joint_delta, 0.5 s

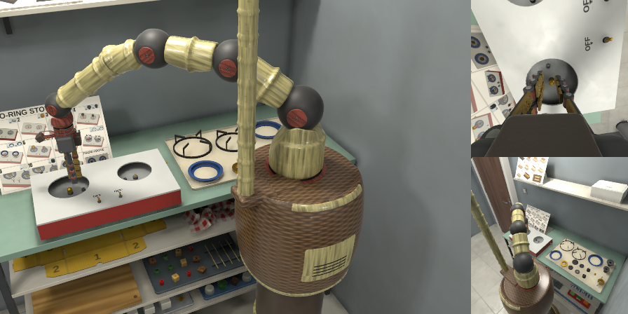R joints -51 58 18 51 0 52 151, 515 610 117, 0 0 -100, -99 17 0, 25. Torso joints 408. Base. Camera -943 639 1079, 76 -34 -55, -40 -92 1

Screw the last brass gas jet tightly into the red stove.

R567352589669501394346500 B500500500
